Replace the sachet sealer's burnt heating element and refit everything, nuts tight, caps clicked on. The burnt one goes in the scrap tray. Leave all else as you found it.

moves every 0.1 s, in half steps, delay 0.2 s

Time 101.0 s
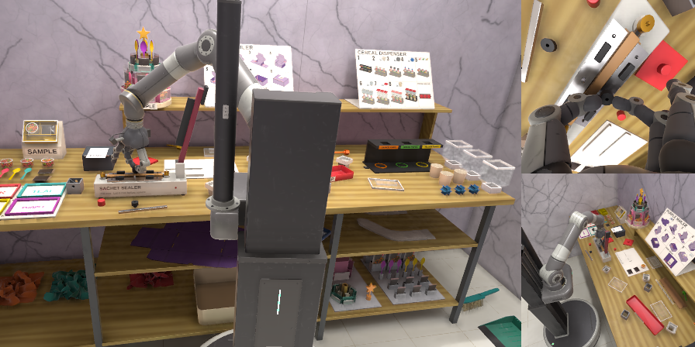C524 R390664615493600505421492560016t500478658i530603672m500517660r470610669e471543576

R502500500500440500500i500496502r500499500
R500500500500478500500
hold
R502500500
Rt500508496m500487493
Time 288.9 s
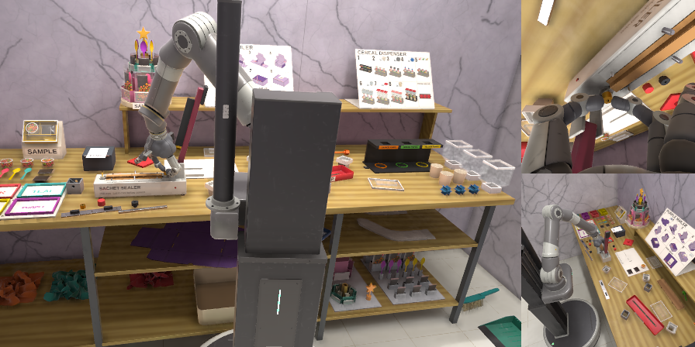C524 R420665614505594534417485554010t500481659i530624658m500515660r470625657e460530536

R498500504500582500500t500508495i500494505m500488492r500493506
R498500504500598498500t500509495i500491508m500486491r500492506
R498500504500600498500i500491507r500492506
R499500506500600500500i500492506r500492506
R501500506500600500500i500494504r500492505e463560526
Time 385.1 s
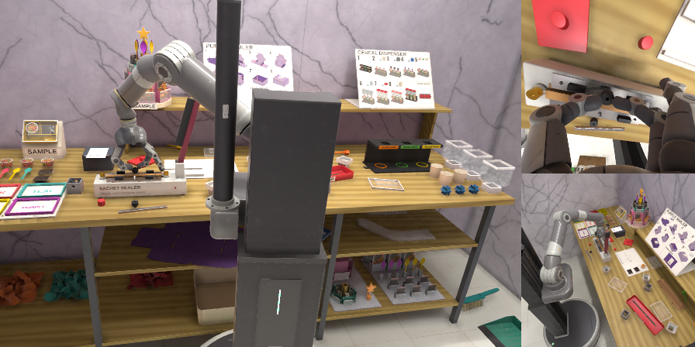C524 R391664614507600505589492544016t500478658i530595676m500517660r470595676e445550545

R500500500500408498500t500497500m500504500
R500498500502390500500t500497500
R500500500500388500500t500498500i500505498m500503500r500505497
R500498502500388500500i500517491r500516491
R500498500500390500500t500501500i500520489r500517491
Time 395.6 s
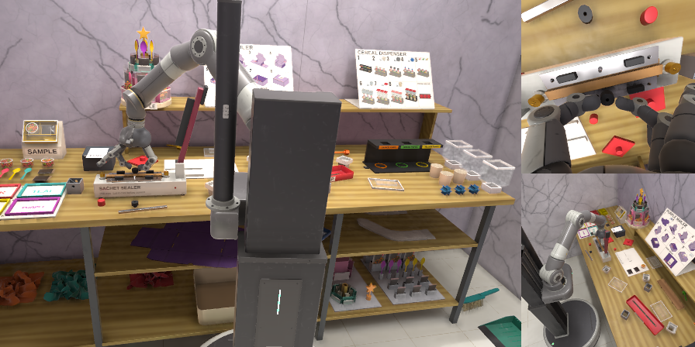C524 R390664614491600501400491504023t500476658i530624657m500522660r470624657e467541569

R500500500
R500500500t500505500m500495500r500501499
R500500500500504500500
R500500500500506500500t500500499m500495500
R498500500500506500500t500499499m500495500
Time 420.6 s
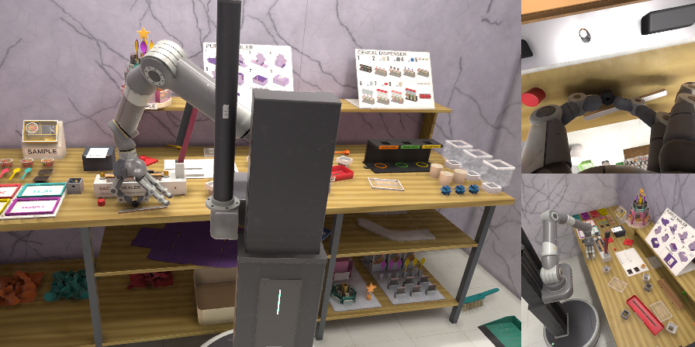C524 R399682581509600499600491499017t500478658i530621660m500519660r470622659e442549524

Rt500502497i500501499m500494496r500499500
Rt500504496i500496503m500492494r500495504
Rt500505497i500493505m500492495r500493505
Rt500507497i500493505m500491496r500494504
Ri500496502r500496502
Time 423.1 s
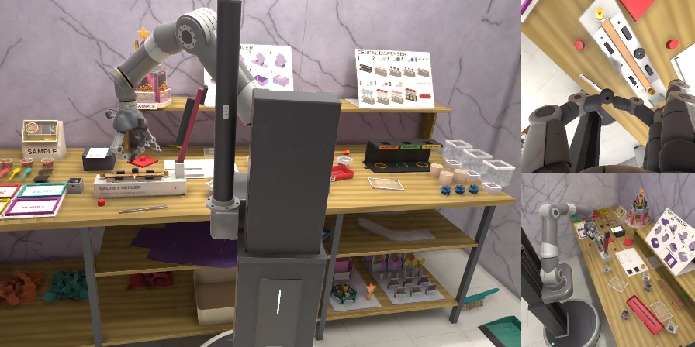C524 R396643591501600502535498593016t500478658i530608671m500517660r470602674e463527535

R496520522502424502500
R494518521502424504500e503506526
R495518524504424504500
R496520522504424502500
R496520522504424502500
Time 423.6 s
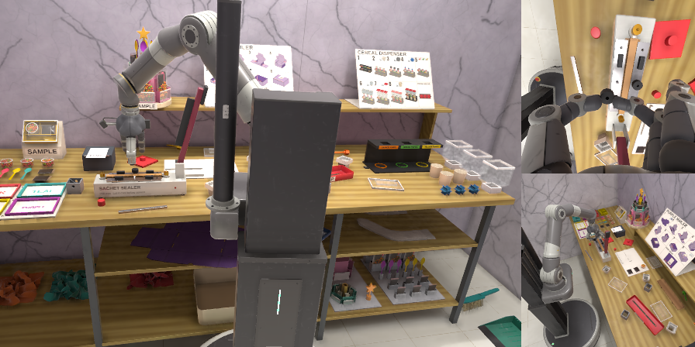C524 R394648597497600503462496593016t500478658i530608671m500517660r470602674e464529543

R494522521506426503500
R496528518506434503500
R496534514504448500500
R499534510502472500500
R500530504
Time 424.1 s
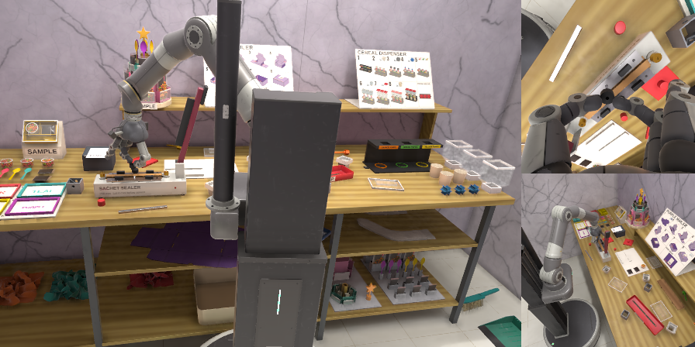C524 R393654602493600504416492554016t500478658i530608671m500517660r470602674e466531551

R500516498m500490494r500506496
R500506498500500500500
hold
hold
hold
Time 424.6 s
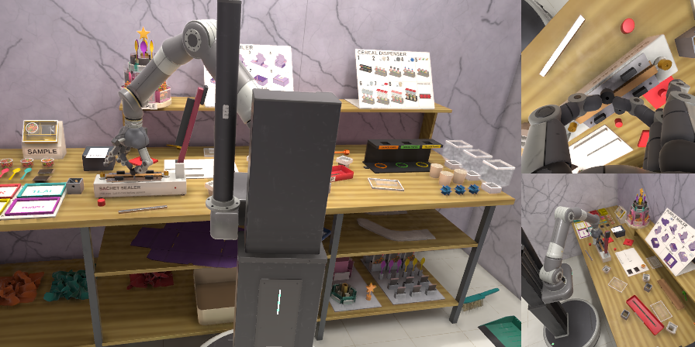C524 R393660603493600504412492547016t500478658i530608671m500517660r470603673e464534554

R504500500
R506502503
R504502502
R500504500
R500508500
R500510500
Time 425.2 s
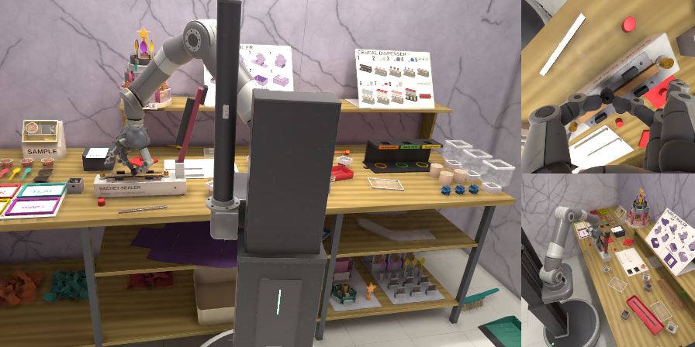C524 R393660603493600504412492547016t500478658i530608671m500517660r470603673e464534554

R502512500
R500514500
R500510500
R500504500
hold
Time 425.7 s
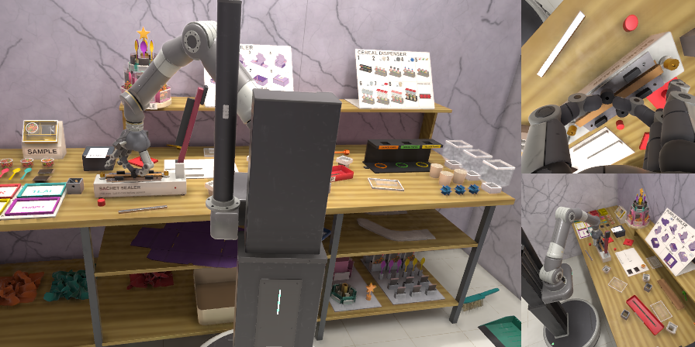C524 R393663603493600504412492547016t500478658i530608671m500517660r470603673e463535555

hold
hold
R502500498500544500500t500508496m500486492
R502500498500588500500m500485492
R502500498500602498500
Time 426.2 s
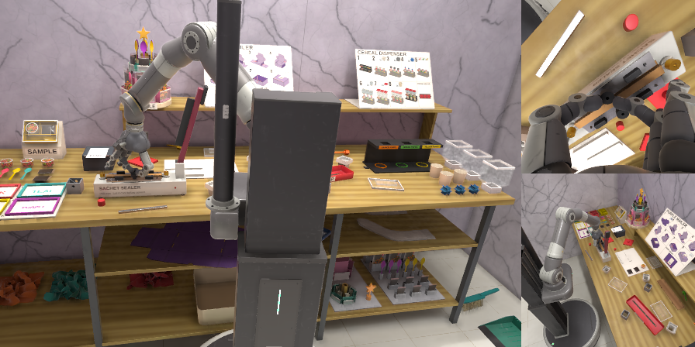C524 R393664603493600504414492551016t500478658i530608671m500517660r470603673e462535554

R504500498500606500500t500509496
R502500498500608500500
R502500498500610500500e463520456
R502500498500612500500
R502500498500610500500
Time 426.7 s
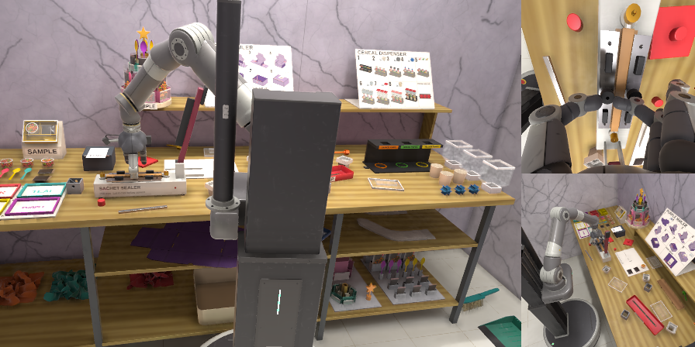C524 R394664603500600507498493600016t500479658i530608671m500517660r470603673e453539542

R502500500500576500500
R502500500502530498500
hold
R502500500500500500500
hold
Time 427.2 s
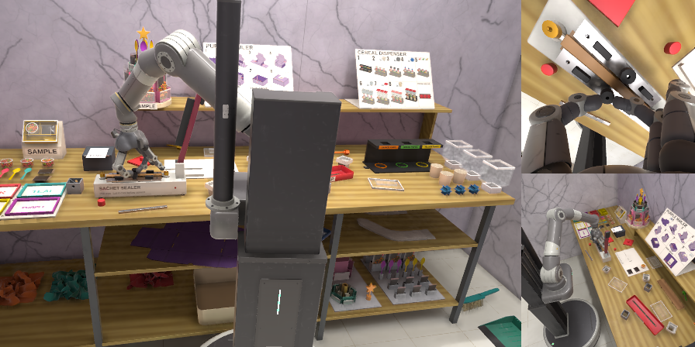C524 R394664602505600505561493579015t500478658i530608671m500517660r470603673e448543537

Rt500508496m500486492
R500500502506498497500t500504499m500493497r500502499
R498500502513496491500t500499500i500501500m500501500r500501500
R498502502513464493500t500498500m500502500
R498502502506420497500t500497500m500504500
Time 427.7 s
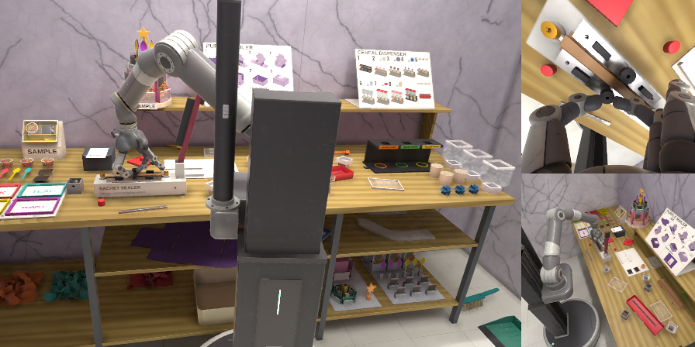C524 R394664602506600507562491578015t500478658i530608671m500517661r470603673e448543536

R502500502502396500500t500496500i500500501m500504500r500499501
R502498502500390500500i500501500r500501499
R498500498500394500500t500498500i500501499m500502500r500502499
R498500498500398500500t500501500i500508494r500511492
R500498498500402500500i500510493m500500499r500513491
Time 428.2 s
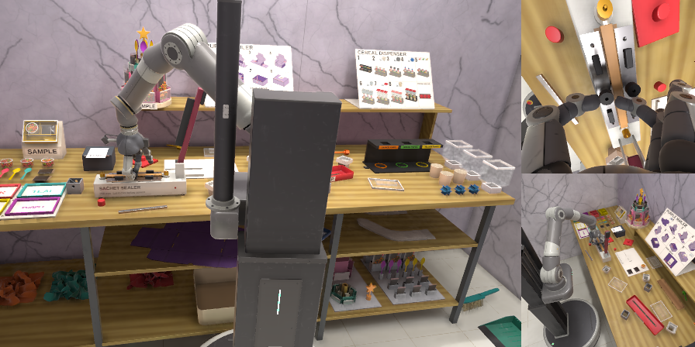C524 R394664603499599516494484599023t500475658i530608670m500521661r470603673e454537539

R502498500498404502500i500511491r500512491
R500498502498406500500i500509493r500509493
R502500502500406500500i500505496r500505495
R500500500498410500500i500508493r500506494
R502500500498444500500i500505496r500506495
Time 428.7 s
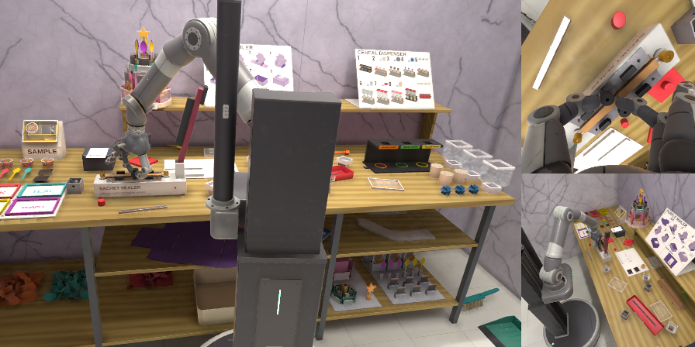C524 R393664602486599507411484543023t500475658i530619662m500522660r470618663e467533557

R500500500500482502500r500505496
R500500498
Ri500502498
Rr500502498
hold
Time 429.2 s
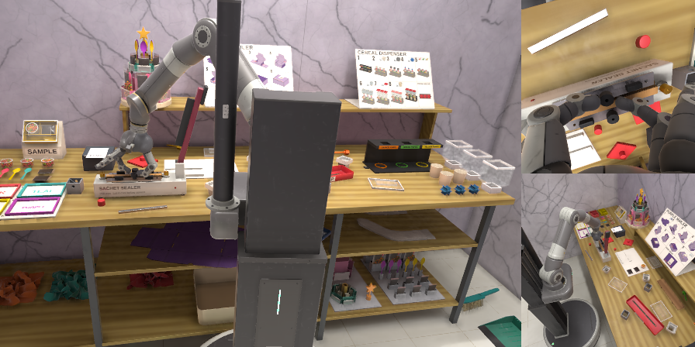C524 R393664602484599502402484510023t500475658i530623659m500522660r470624658e470533562

Rt500505500i500502498m500495500r500503498
R500500500500502500500
R500500500500504500500t500505500m500495500
R498500498500508500500t500500499m500499500
R498500500498526500500t500502498i500501499m500494497r500498502e486498478
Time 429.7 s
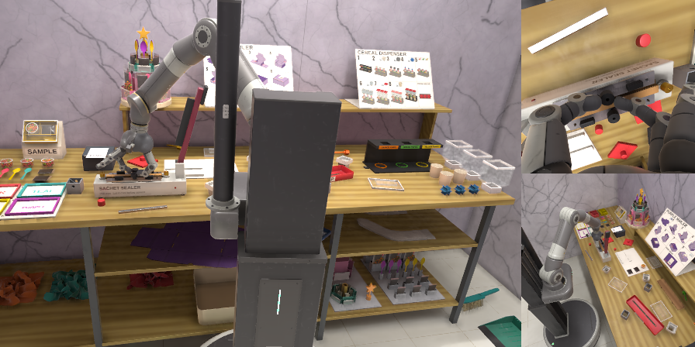C524 R393664602484599502402484511018t500478658i530622659m500519660r470624658e470533562

R498502500498560500500t500506496i500497502m500489494r500493506
R498500498500586500500t500509495i500493505m500486492r500493506
R500500498502596500500i500492506r500492506
R500500498500598498500t500510495i500495503m500485492r500492506
R500500500500598498500i500498501r500492506
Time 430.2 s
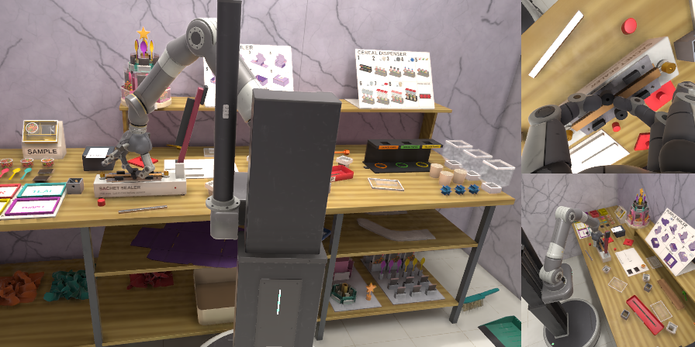C524 R393664602486599507415484551017t500478658i530615665m500518660r470619662e465533554

R500500500500600500500r500492505
R500500500502602500500i500503498r500492505
R500500502502602500500r500492505
R502500502500604500500i500504497r500492505
R502500502500604500500
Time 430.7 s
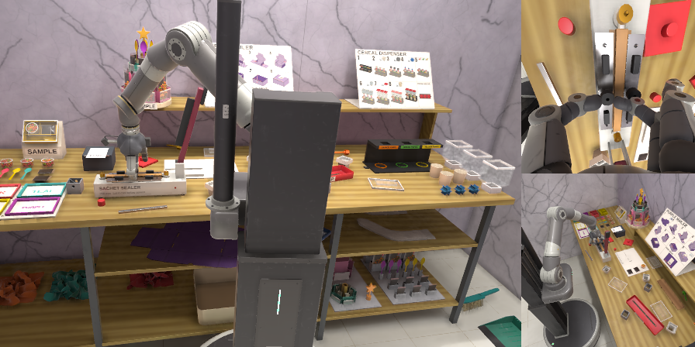C524 R393664602501599515504485599017t500478658i530604673m500518660r470606671e451539537

R502500502500604500500
R502500500500600500500
R502500500500564498500
R502500500502522498500
hold
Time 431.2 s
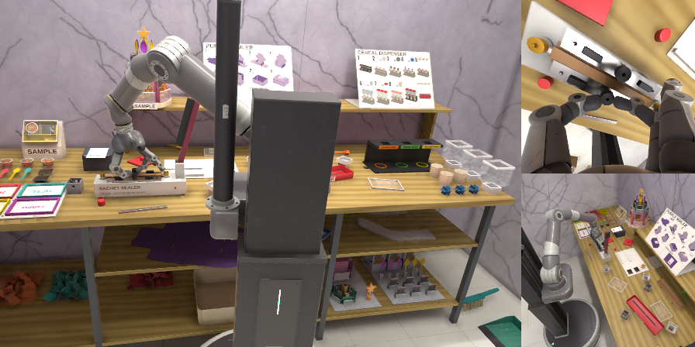C524 R393664602512599509580485558017t500478658i530602674m500518660r470599675e444548533

R502500500500498500500
Rt500508496i500506497m500487493
Rt500503499i500502499m500495498
R502500500500496500500t500499500i500499500m500501500
R502500500500458500500t500498500m500502500
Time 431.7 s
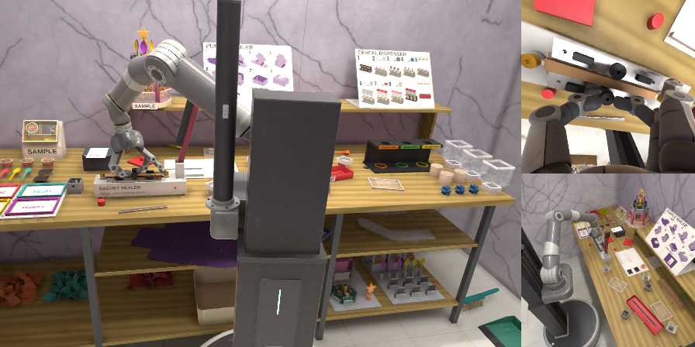C524 R393664602514599508586484549017t500478658i530603674m500518661r470599675e442549532

R502500500500414500500t500496500i500498501m500504500
R502500500500396500500t500497500i500497502
R500498500500392500500t500499500i500503498r500507496
R500498498500392500500i500514491r500514491
R500498498500394502500t500501500i500518488r500515490e541466535
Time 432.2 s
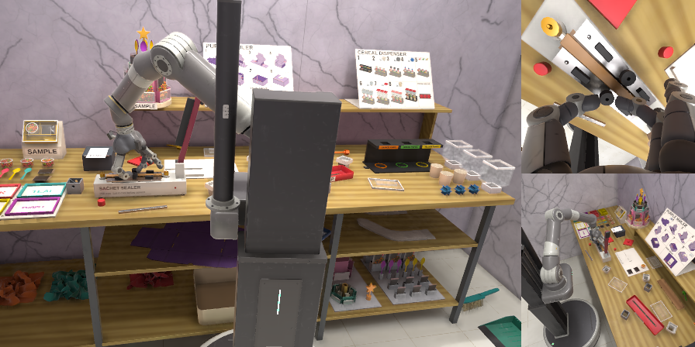C524 R393664603506599514538484591024t500475658i530601674m500522661r470599675e450541536

R500500500500396502500i500516488r500515490
R500500500500398500500i500510491r500512491
R500498502500400500500i500506494r500509493
R502498502498404500500i500504496
R502500500498408500500
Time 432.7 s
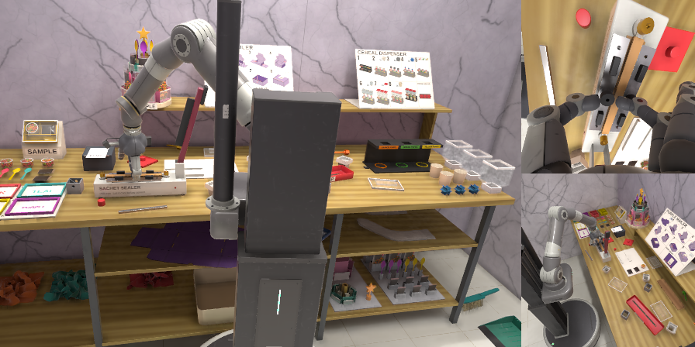C524 R393664602492599514450484585023t500475658i530620661m500522661r470619662e459534545

R502500500500408500500r500501499
R500500500500420500500
R502500502498456500500
Ri500501500
Rr500502498
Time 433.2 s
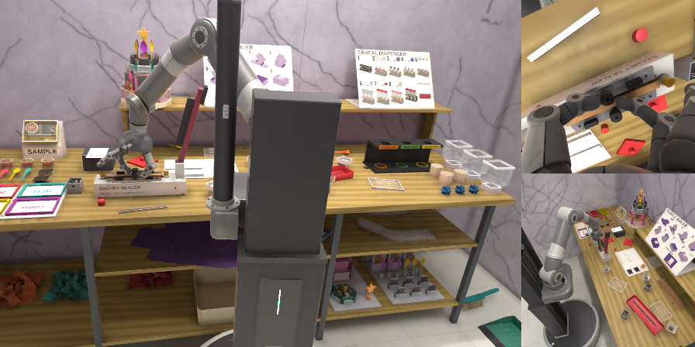C524 R393664602485599503402484515023t500475658i530624657m500522661r470624658e469533560

hold
Rt500505500m500494500r500502498
R500500500500502500500
R500500500500504500500t500505500m500494500r500502498
R500500500500508502500t500499499m500498499
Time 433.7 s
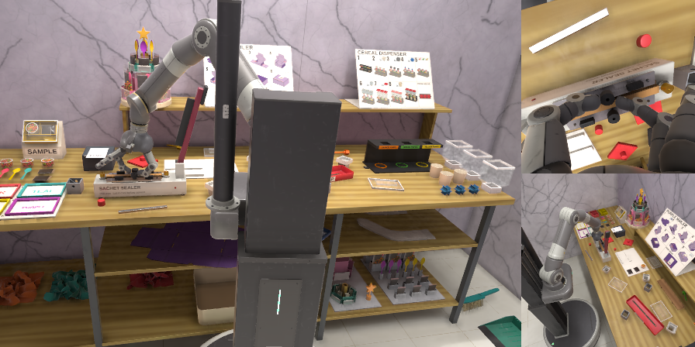C524 R393664602485599502402485510021t500476658i530625657m500521661r470623659e470533562

R498500498500520500500t500502498i500499501m500494497r500501499
R498500498500554500500t500505497i500496504m500489494r500498501
R500500498500584500500t500509495i500492507m500485491r500494505
R500500498500594500500i500491507r500493506
R500500500500596500500t500510495i500492507m500484491r500494504
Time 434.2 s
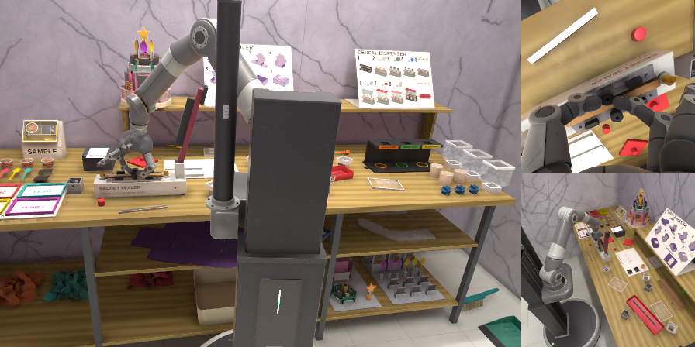C524 R393664602486599506410484540016t500478658i530622659m500517661r470618663e466533555

R500500500500598500500i500492506r500495504e455514435
R500500500502600500500i500492505r500495503
R500500500502600498500i500492505r500494504
R500500500500602498500
R502500502500604500500i500493504r500495503
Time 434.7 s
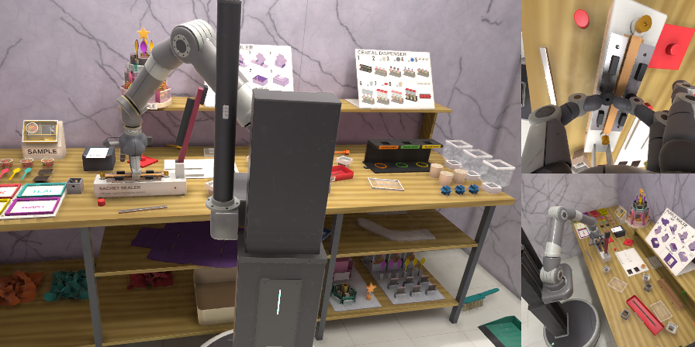C524 R393664603495599515471485594016t500478658i530610669m500518661r470610669e456535542

R502500502502606500500
R502500502502606500500
R502500500500604500500i500496502r500498501
R502500500500572500500
R502500500500528500500
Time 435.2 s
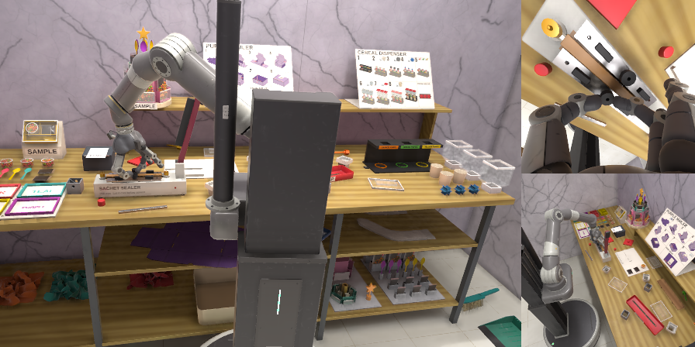C524 R393664602511599510572485567016t500478658i530601674m500517661r470603673e443548532

Ri500498501r500498501
hold
Rt500508496m500485492
Rt500504498m500493496r500500499
R500500500t500499500i500501500m500501500r500501499
R500500500500466500500t500498500m500502500
